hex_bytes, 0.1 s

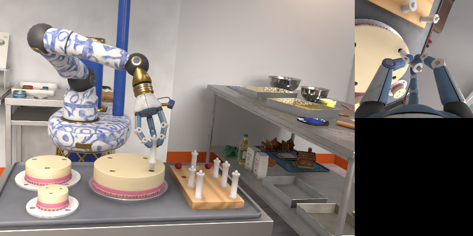R -36 313 1070, 32 85 -41, 1 -44 -90, 12, tips 0 -10 147, 9 5 147, -19 11 147. Base. Camera 480, 2 21 98, 100 -9 0

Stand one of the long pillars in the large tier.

7F97F2818800800800FFF800800800800800800800800800800800800
